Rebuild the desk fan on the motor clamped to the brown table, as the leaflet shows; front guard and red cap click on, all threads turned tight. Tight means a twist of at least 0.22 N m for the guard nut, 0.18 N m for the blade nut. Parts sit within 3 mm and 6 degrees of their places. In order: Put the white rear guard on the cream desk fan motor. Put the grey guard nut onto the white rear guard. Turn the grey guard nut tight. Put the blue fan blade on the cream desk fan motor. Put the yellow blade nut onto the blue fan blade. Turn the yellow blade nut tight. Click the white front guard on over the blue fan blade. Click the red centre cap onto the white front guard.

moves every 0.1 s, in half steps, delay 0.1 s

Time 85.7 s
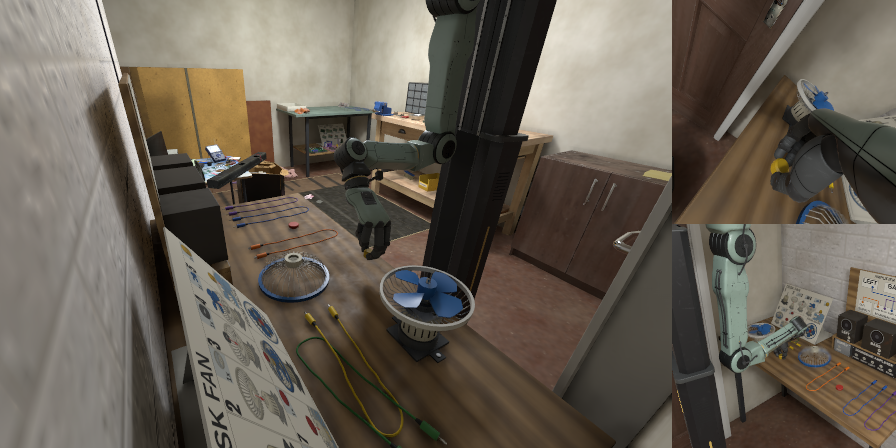C527 R524600417491599487549493413020t520536648i531574650m508575649r487550570e581550497

R525458436482474511500t502517495m500491497r500501498
R526452429489470509500r500501498
R527450422496468504500
R528450418501468501500
R528452418504468501500
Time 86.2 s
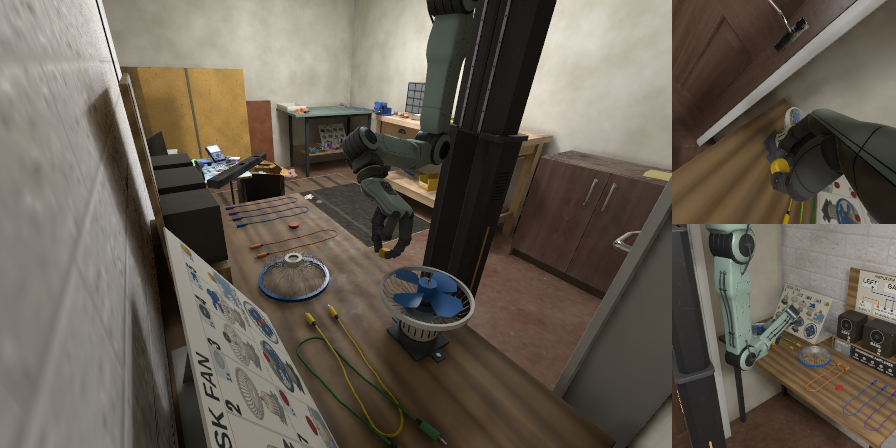C527 R531587397488596474571490430019t519536648i530574650m508574650r487551567e570550489

R527456419510470498500
R524460422518472495500
R522464425522476493500
R520468430526480492500
R521474432524484492500
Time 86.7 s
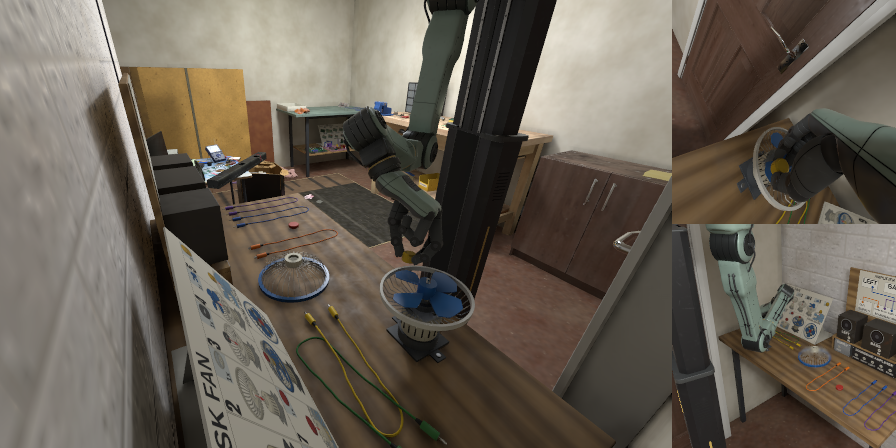C527 R539577376496599487587497450019t519536648i530574650m508574650r487551567e554544461

R522478437518486495500
R519490452511490497500
R513502468506494497500
R505508486501496499500
R501508496
